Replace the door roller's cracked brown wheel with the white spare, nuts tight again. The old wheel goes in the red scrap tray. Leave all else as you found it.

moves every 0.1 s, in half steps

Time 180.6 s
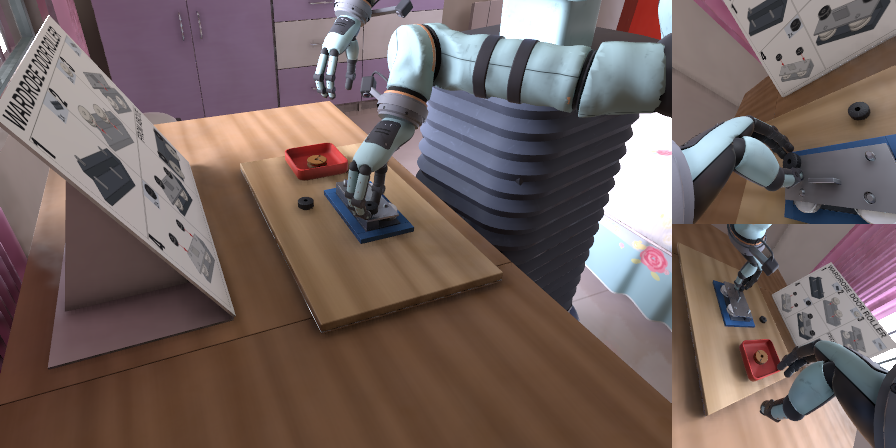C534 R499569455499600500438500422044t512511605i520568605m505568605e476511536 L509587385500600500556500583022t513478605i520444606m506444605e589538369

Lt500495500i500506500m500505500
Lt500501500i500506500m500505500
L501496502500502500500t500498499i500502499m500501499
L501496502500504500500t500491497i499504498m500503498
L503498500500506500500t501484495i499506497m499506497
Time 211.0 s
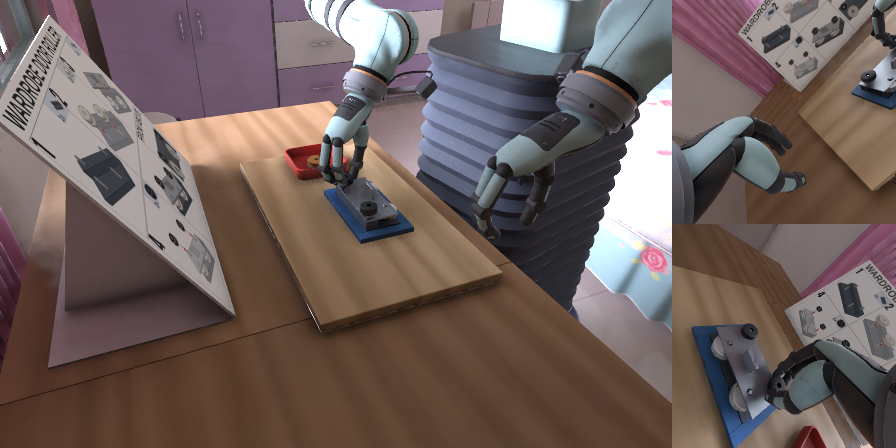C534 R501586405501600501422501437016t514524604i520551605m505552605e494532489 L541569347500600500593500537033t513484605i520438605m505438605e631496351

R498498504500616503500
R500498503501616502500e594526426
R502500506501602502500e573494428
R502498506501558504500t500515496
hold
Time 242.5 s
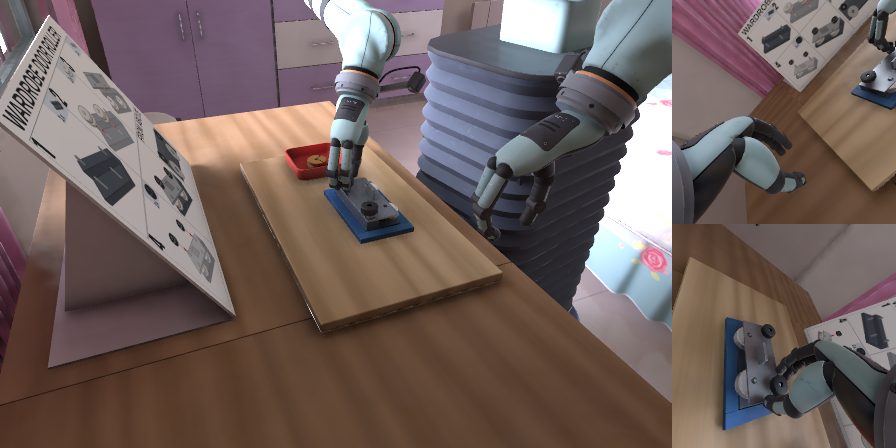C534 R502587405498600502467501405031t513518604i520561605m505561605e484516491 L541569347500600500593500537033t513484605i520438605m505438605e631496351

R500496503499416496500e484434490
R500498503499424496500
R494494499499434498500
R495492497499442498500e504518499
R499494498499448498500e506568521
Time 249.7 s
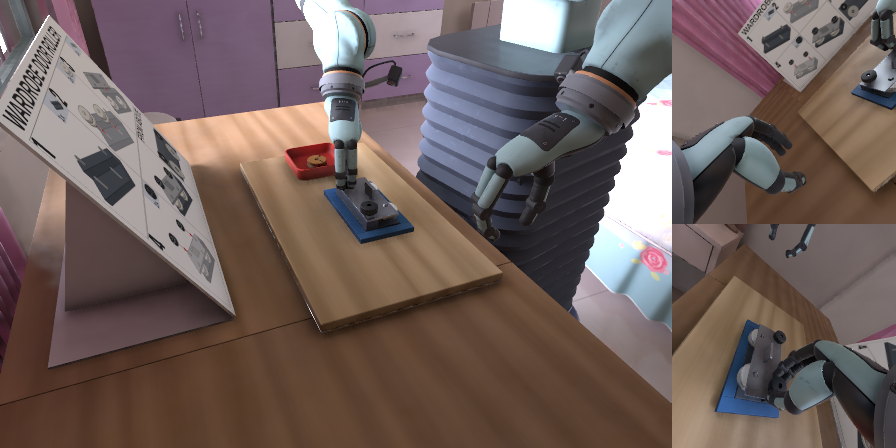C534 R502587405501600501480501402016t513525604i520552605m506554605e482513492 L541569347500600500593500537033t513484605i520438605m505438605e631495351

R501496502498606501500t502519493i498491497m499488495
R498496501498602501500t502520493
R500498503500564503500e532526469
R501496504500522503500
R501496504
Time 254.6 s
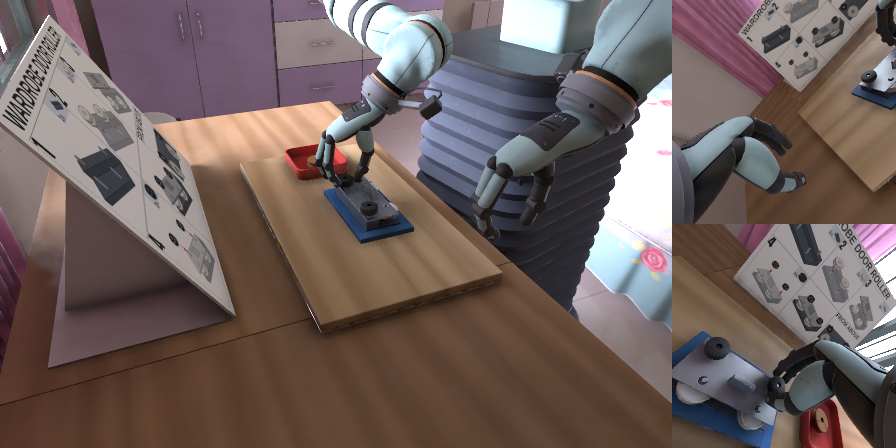C534 R502587405500600501402500478021t512522604i521555605m505557606e500530478 L541569347500600500593500537033t513484605i520438605m505438605e631496351

R500496503500418500500t500494500i499507500e443470544
R500496503499416498500t501496500
R503498503500418497500t501498500m501501500
R503498503500420500500i500501500
R503496503499436498500e469470525
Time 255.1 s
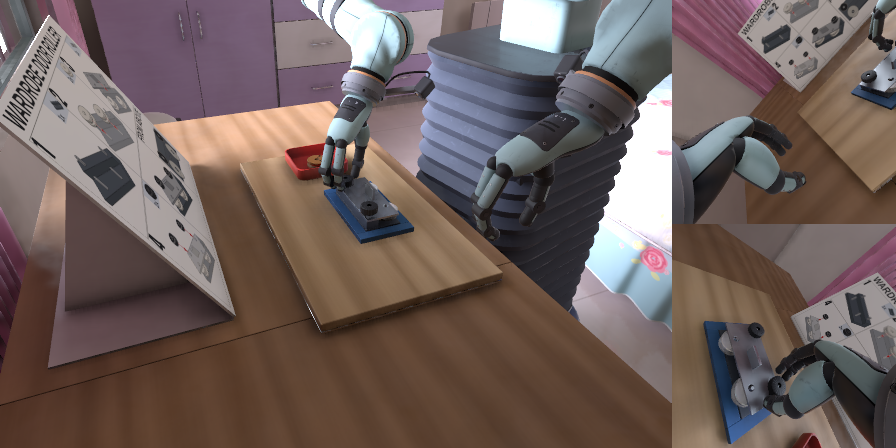C534 R502587405499600501443500418031t512518604i520561605m505560606e488523489 L541569347500600500593500537033t513484605i520438605m505438605e631496351

R501496504499458498500
R500496503499478498500
R501496502
hold
hold
Rt500501500i500499500m500498499
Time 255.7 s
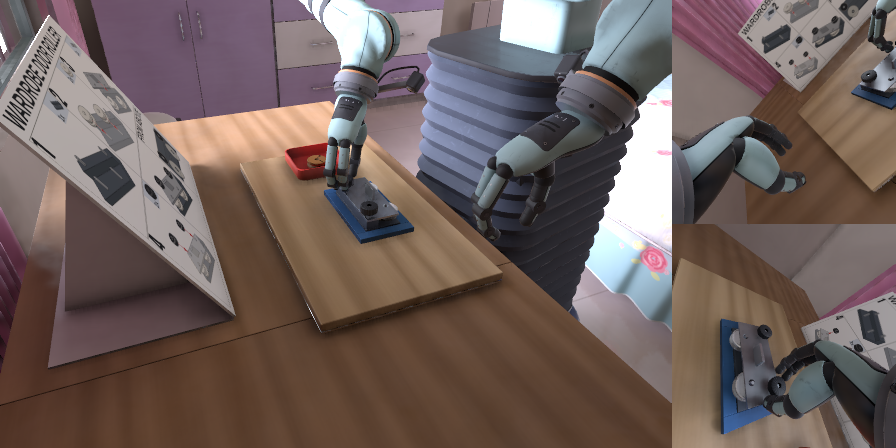C534 R502587405500600500455500411031t512518604i520561605m506560606e485520492 L541569347500600500593500537033t513484605i520438605m505438605e631496351

R503498503t500505500i500496500m500494499
Rm500495500
R501498502500502500500t500504500i500496500m500496500
Rt500504500i500496500m500501500
Ri500496500
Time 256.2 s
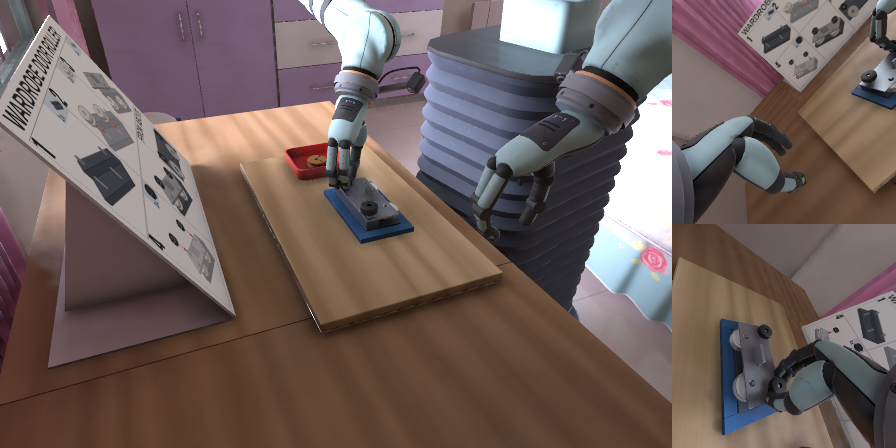C534 R502587405500600500454500411021t512523604i520555605m506556605e485520491 L541569347500600500593500537033t513484605i520438605m505438605e631496350

R501496504500502500500t500499500i500496500
R500496503500504500500i500495500
R501498502500510500500t501507498i499497499m500496499
R501498502498516501500t501514497i499495498m500494498
R500496503498524501500t501511498m500495499
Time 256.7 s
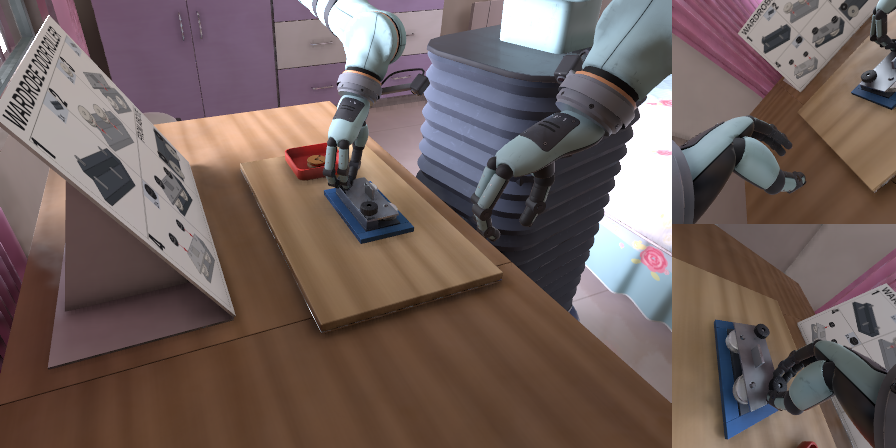C534 R502587405500600500445500416017t513525604i520553605m506556605e486521491 L541569347500600500593500537033t513484605i520438605m505438605e631496350

R500496503500528500500t501511497i499495498
R501496502500518500500t501512496i499493498m499494498
Rt502513496m499493497
R500496503500502500500t503514496i499492498m499492497
hold
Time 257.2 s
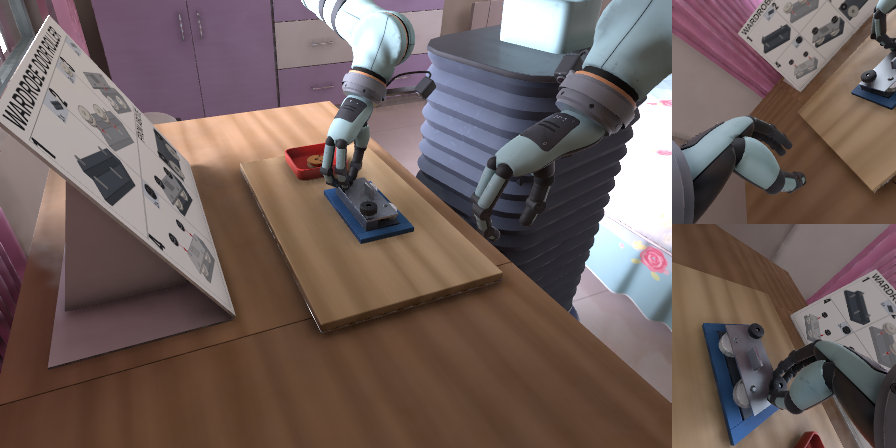C534 R502587405500600500436500423016t512526604i520552605m505555605e488523489 L541569347500600500593500537033t513484605i520438605m505438605e631496350

hold
Rt502511497i499495498m500494498
Rt501504499i499498499m500498499
Rt500499500i500501500m500501500
Rt500499500i500501500m500501500
Rt500498500i500502500m500502500
Rt500498500i500502500m500502500
Rt500494500i500507500m500506500
Rt501494500i500507500m500504500
hold
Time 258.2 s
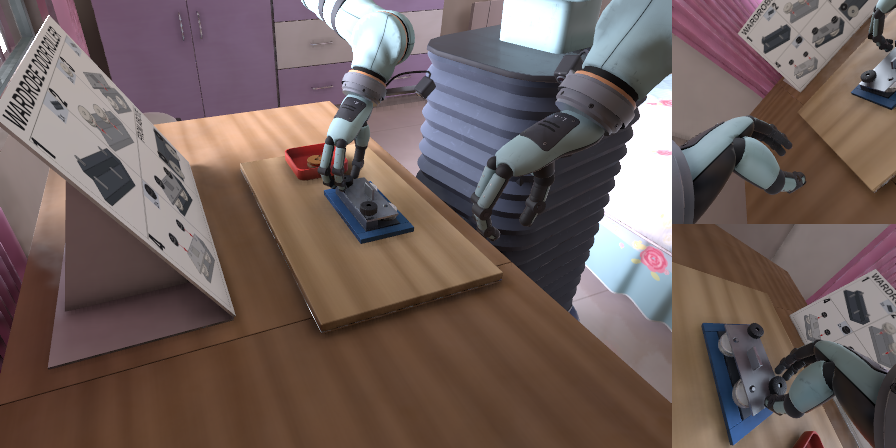C534 R502587405500600500436500423031t512518604i520560605m505562605e488523489 L541569347500600500593500537033t513484605i520438605m505438605e631496351

hold
Rt501504500i500497500m500498500
R503496503t500505500i500495500m500496500
Rm500496500
Rt500504500i499496500m500496500
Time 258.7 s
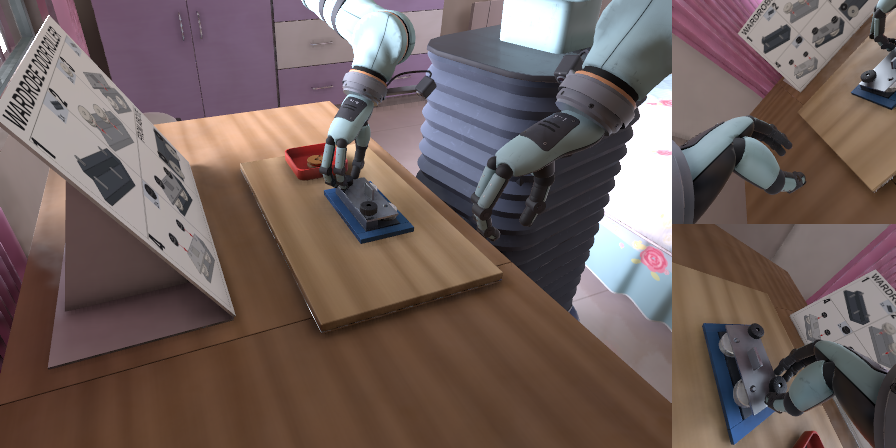C534 R502587405500600500436500423023t513522604i520557605m505558605e488523489 L541569347500600500593500537033t513484605i520438605m505438605e631496351

Rt500503500i500496500m500496500
R500498503498502501500t500503500i500496500m500496500
Rt500503500i500496500m500501500
Rt500501500i500495500
R501498504500502500500t500504499i499498499m500497499
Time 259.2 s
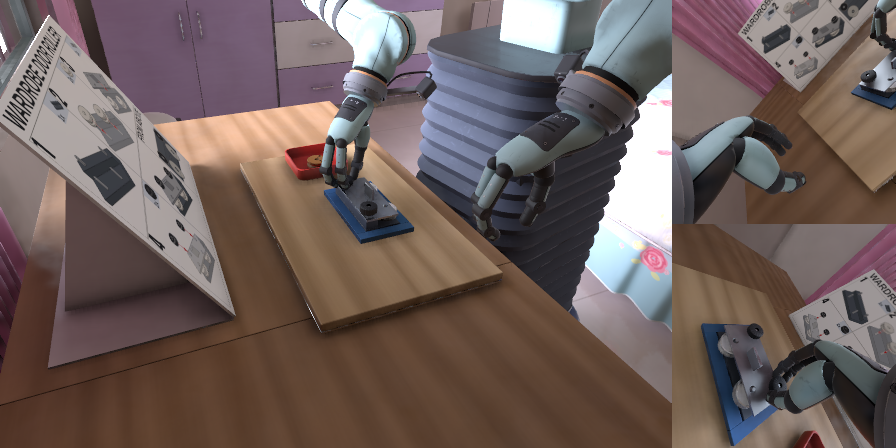C534 R502587405500600500435500424019t513524604i521553606m505557605e488524489 L541569347500600500593500537033t513484605i520438605m505438605e631496350

R501498504500506500500t501512497i499495498m500492498
R501496502500510500500i498494498
R501496502500516500500t501512496i499493498m500493498
R500496503500528500500t501513495m500492497e513506484
R500496503500534500500i499493498
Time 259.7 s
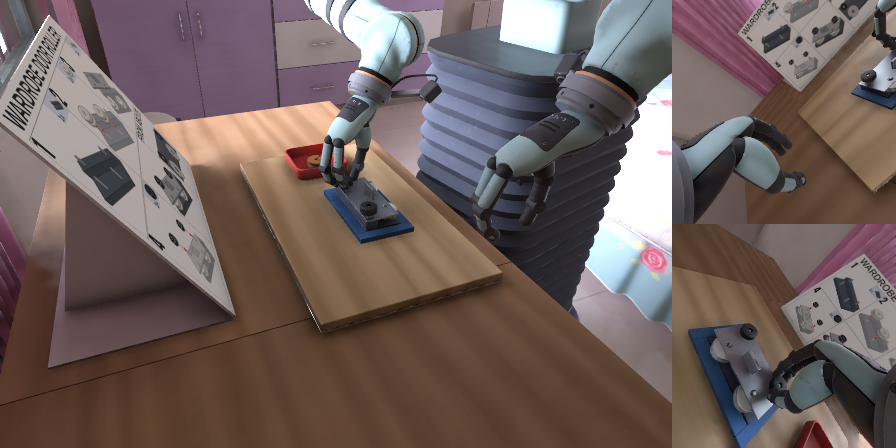C534 R502587405500600500423500436015t512526604i520552605m506556605e490525487 L541569347501600500593500537033t513484605i520438605m505438605e631496351

R500496503500524500500t502514496
Rt503516494i498492497m499490496
Rt504517494
Rt504519493i498491497m499489496
R501496504498504501500
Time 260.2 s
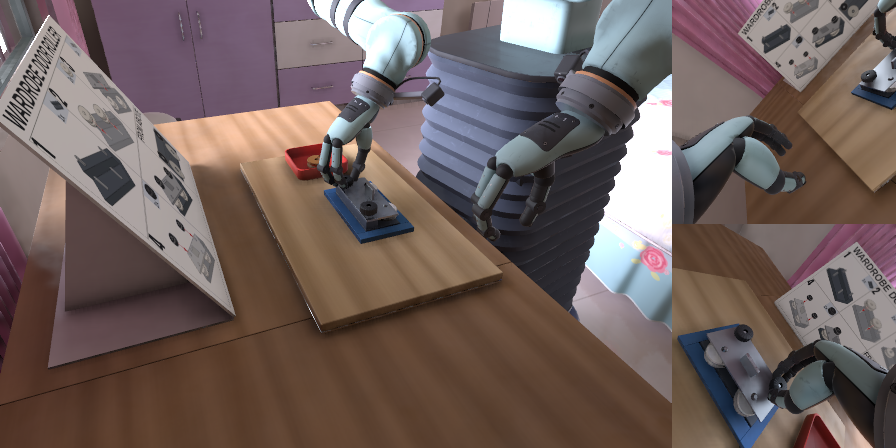C534 R502587404500600500418500442015t512526604i520552605m506555605e491526486 L541569347500600500593500537033t513484605i520438605m505438605e631496350

R501496504498524501500
R498496504500540500500t504519493m499489495
R500496503500530500500
R501496504
hold
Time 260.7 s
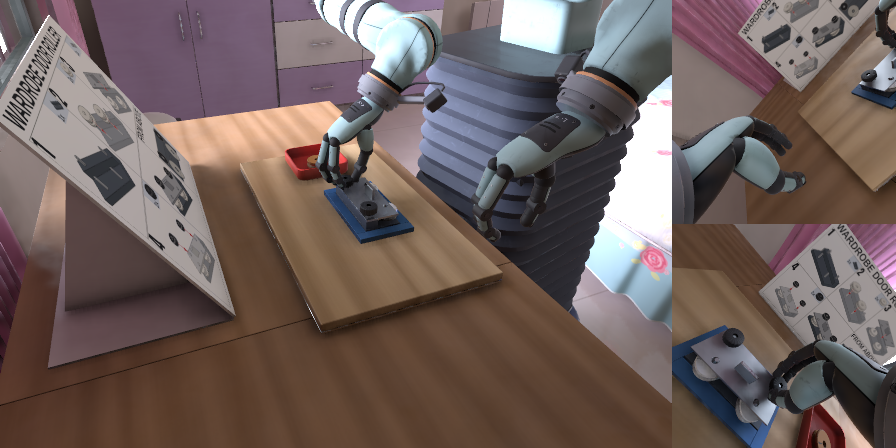C534 R502587404500600500408500460015t512527604i520551605m505555605e495529483 L541569347500600500593500537033t513484605i520438605m505438605e631496350

hold
hold
R499496506500524500500e516502482
R499496506500544500500
R500498503500530500500
R501498504500510500500
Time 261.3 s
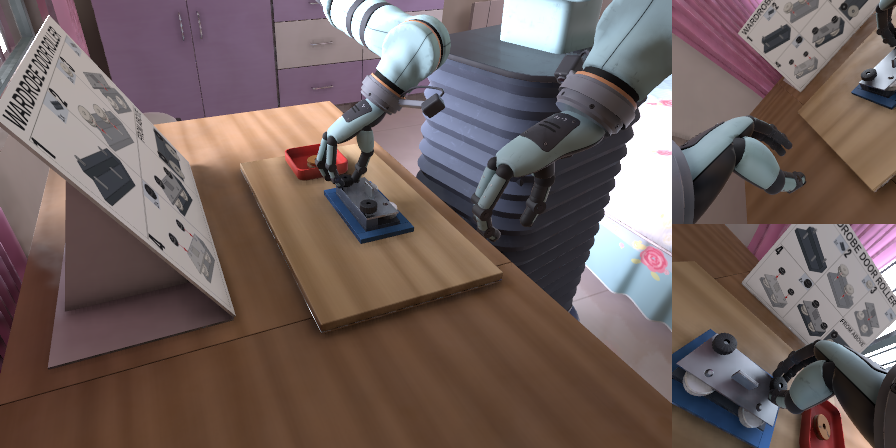C534 R502587404500600500402500479014t511527604i520551605m505556605e499530479 L541569347500600500593500537033t513484605i520438605m505438605e631496351

hold
Rt506519493m499488495
R499496506500506500500
R499496506500524500500
R499498506500540500500
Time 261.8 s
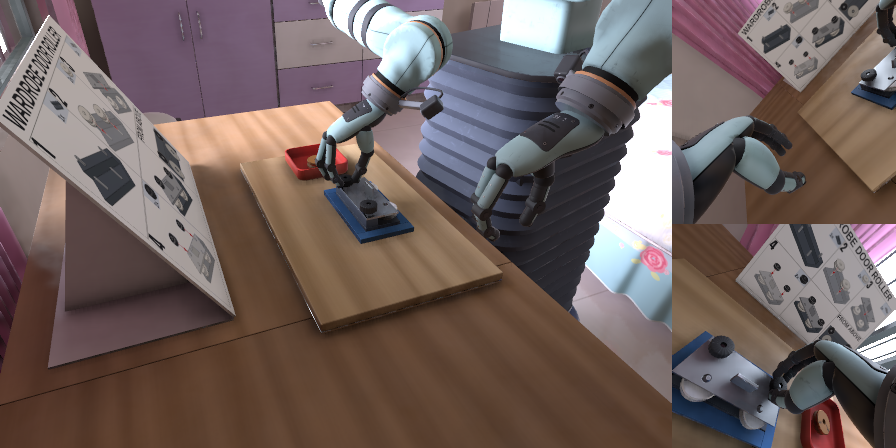C534 R502587404500600499401500487015t511526604i520551605m505556605e501531478 L541569347500600500593500537033t513484605i520438605m505438605e631496351

R501498504500530500500
R502498506501512502500
hold
Rt508519493
R501496507500504500500
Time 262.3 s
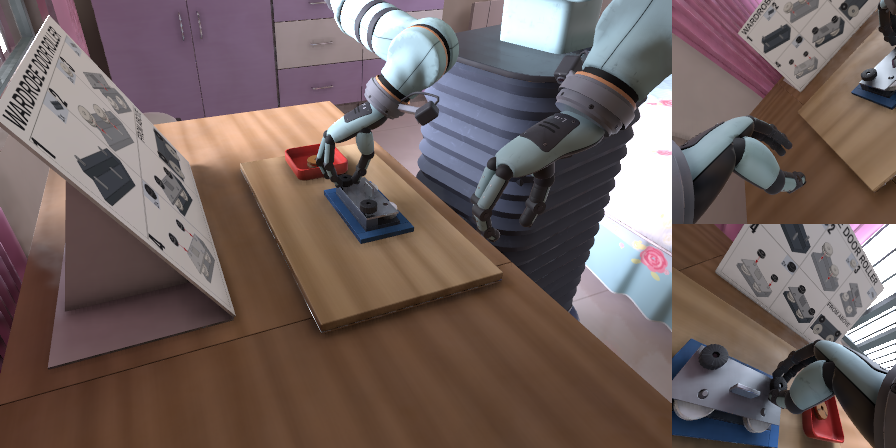C534 R502587404499600500400499500014t511527604i520551605m505556605e504532476 L541569347501600500593500537033t513484605i520438605m505438605e631496351

R499496506500522500500
R501498504500538500500
R502498506500528500500
R502498506500512500500
hold
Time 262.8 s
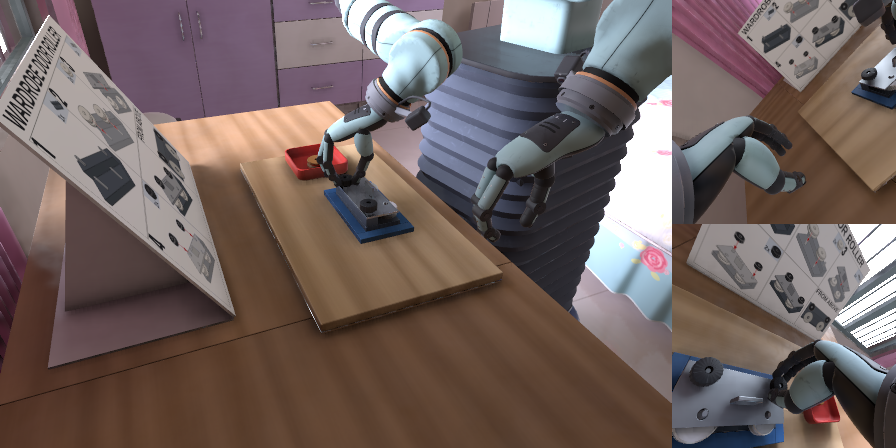C534 R502587404499600500402499519014t512527604i520551605m505556605e509533473 L541569347501600500593500537033t513484605i520438605m505438605e631496351

hold
R501496504500500500500
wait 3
Rt507517494i498494498m499489496
R501496507t503507498i499497499m500495498
Rt500499500i500501500m500501500
Rt500499500
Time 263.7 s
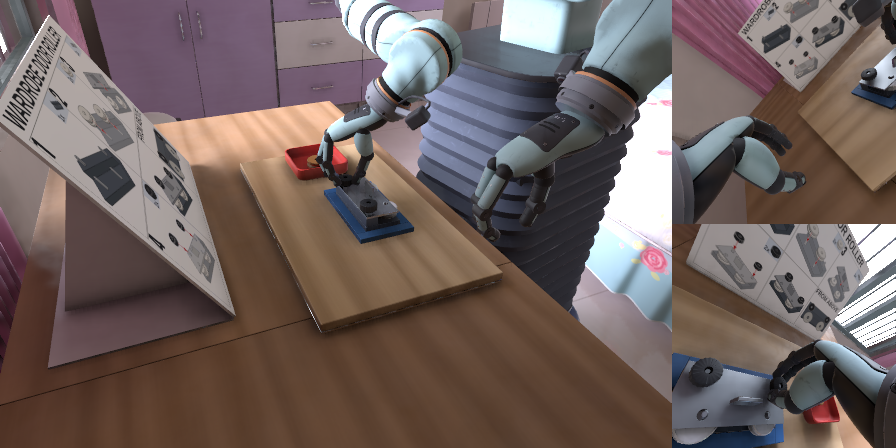C534 R502587404499600500402499519016t511525604i520551605m506557605e509533473 L541569347500600500593500537033t513484605i520438605m505438605e631496351

Rt500499500i500502500m500502500
Rt500499500i500502500m500502500
R501496504t500496500i500504500m500504500
Rt501492500i499509500m500505500
Rt501493500i499509500m500503500
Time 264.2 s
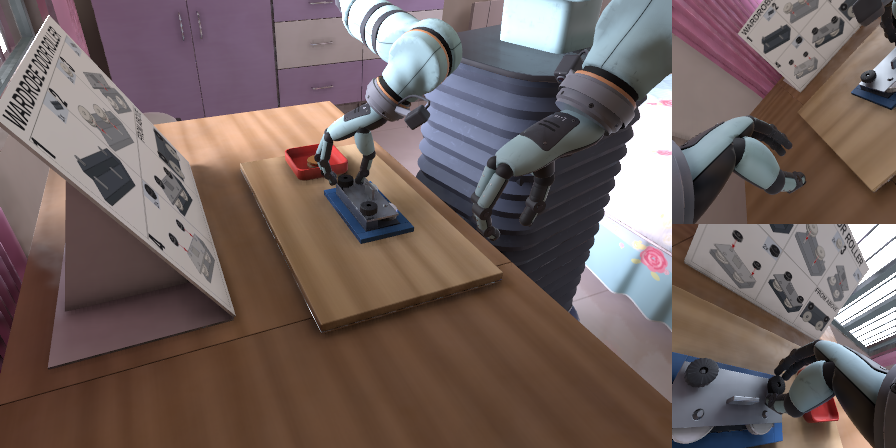C534 R502587405499600500402499520030t512519604i520560605m506562605e509533473 L541569347500600500593500537033t513484605i520438605m505438605e631496351

Rt501496500i499505500m500501500
Ri500501500
Re514516501
Re526532507
Re532534507
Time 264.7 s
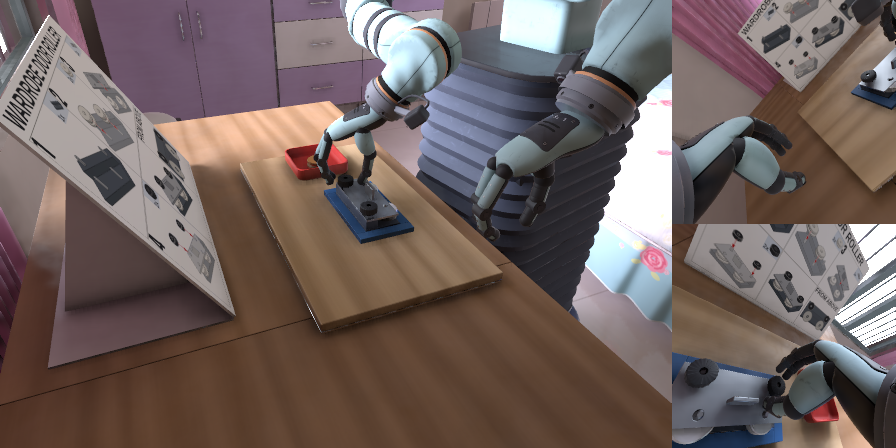C534 R502587404500600500402500520034t512516604i520562605m506562605e512537474 L541569347501600500593500537033t513484605i520438605m505438605e631496351

R503492503t500494500i500506500m500506500e525522505
R503484503t500489500i500511500m500511500e508504501
R500472503e493492498
R498458504e485486497
R502450512500498500500e478488502
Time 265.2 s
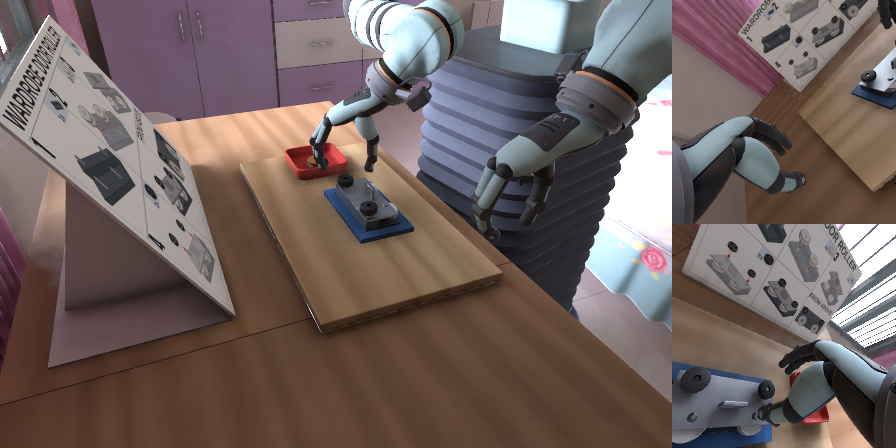C534 R502580405499600500402500519055t512506604i520573605m506573605e513538474 L541569347500600500593500537033t513484605i520438605m505438605e631496350

R503452523500494500500
R502458537500488500500
R502468556500480500500
R505474573502474499500e529572570
R504476590502470499500e564590582
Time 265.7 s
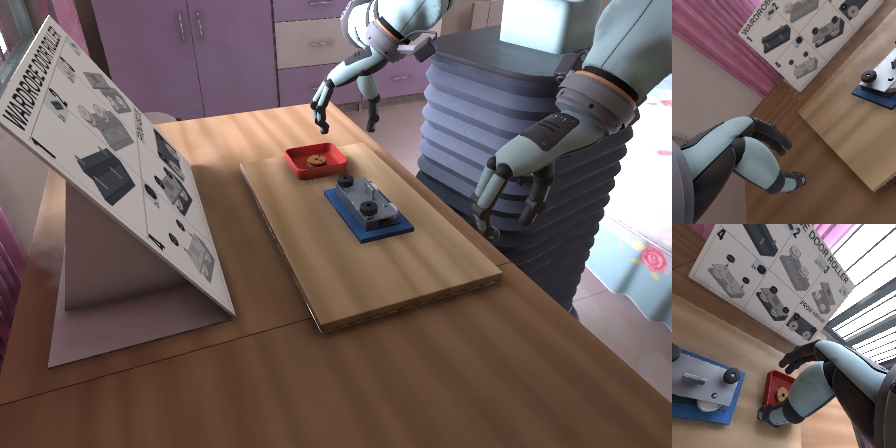C534 R502570419501600499400501501055t512505604i520573605m506573605e513548486 L541569347500600500593500537033t513484605i520438605m505438605e631496350

R503476601501470502500e555576587
R502476604501470502500e528552588
R502480594503470500500e510534582
R502482581503470500500e495518573
R501486564503474500500e482504564
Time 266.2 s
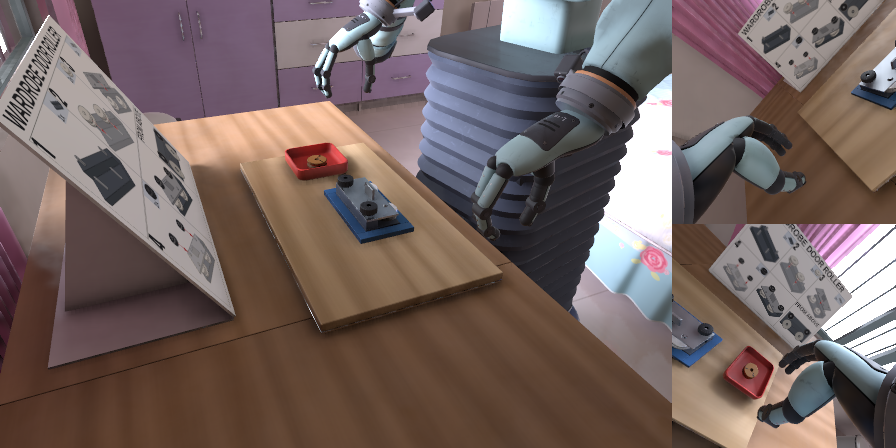C534 R503565443500600499404500473055t512505604i520573605m506573605e519562510 L541569347500600500593500537033t513484605i520438605m505438605e631496350

R500490544503478500500
R502494527503484500500
hold
hold
hold
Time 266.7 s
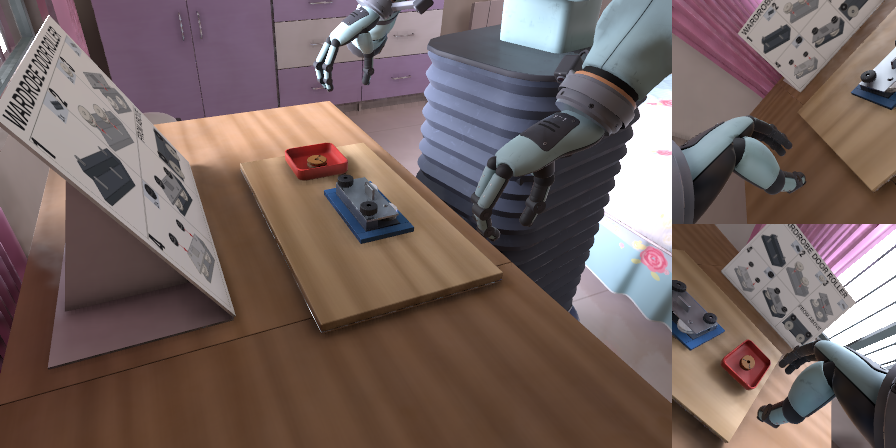C534 R503564447500600500407500464055t512505604i520573605m506573605e515561518 L541569347500600500593500537033t513484605i520438605m505438605e631496351

hold
hold
hold
hold
hold
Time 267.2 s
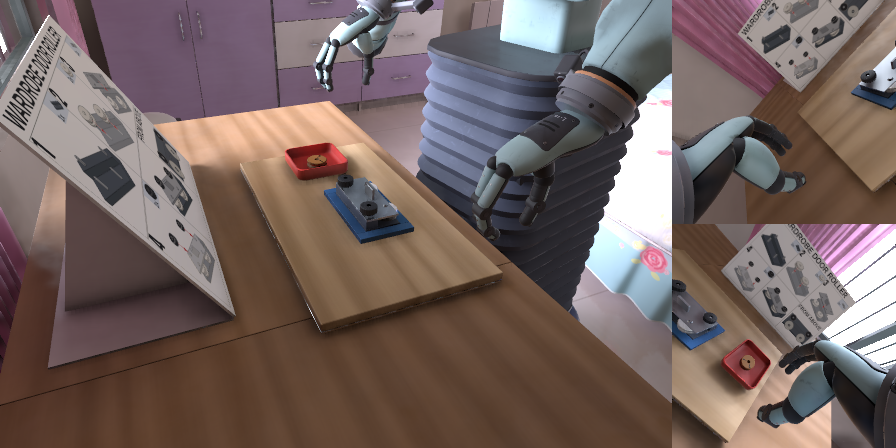C534 R503564448500600500407500464055t512505604i520573605m506573605e515561518 L541569347500600500593500537033t513484605i520438605m505438605e631496351

hold
hold
hold
hold
hold
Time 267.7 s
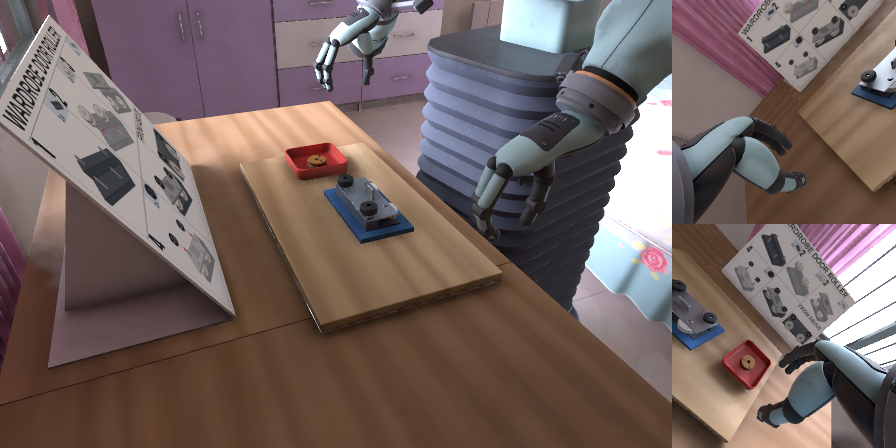C534 R503564447500600500407500464055t512505604i520573605m506573605e515561518 L541569347500600500593500537033t513484605i520438605m505438605e631496351

done
